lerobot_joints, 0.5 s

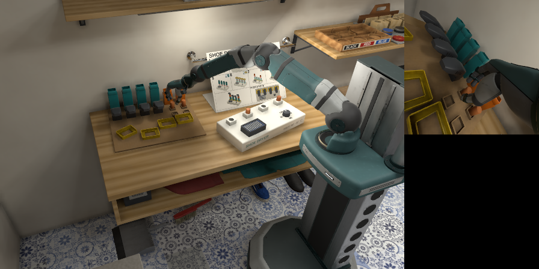R joints 59 61 64 9 0, 467 -655 883, 8 -14 -99, 50 -85 16, 31, tips 15 24 125, 23 70 126, 6 70 125. Torso joints 628. Base. Camera 848 669 1751, -29 -73 -62, -93 37 1
{"j1.pos": 59.3, "j2.pos": 60.9, "j3.pos": 64.3, "j4.pos": 8.5, "j5.pos": 0.2, "grip.pos": 32, "thumb_x.pos": 15.1, "thumb_y.pos": 24.0, "thumb_z.pos": 124.6, "index_x.pos": 23.5, "index_y.pos": 69.6, "index_z.pos": 125.6, "middle_x.pos": 6.3, "middle_y.pos": 69.8, "middle_z.pos": 125.5, "t1.pos": 628.4, "forward.pos": 0.0, "left.pos": 0.0, "turn_left.pos": 0.0}

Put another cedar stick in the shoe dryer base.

{"j1.pos": 60.7, "j2.pos": 66.3, "j3.pos": 54.1, "j4.pos": 12.6, "j5.pos": -0.2, "grip.pos": 32, "thumb_x.pos": 15.4, "thumb_y.pos": 23.6, "thumb_z.pos": 124.4, "index_x.pos": 23.5, "index_y.pos": 69.8, "index_z.pos": 125.7, "middle_x.pos": 6.3, "middle_y.pos": 70.0, "middle_z.pos": 125.5, "t1.pos": 628.4, "forward.pos": 0.0, "left.pos": 0.0, "turn_left.pos": 0.0}
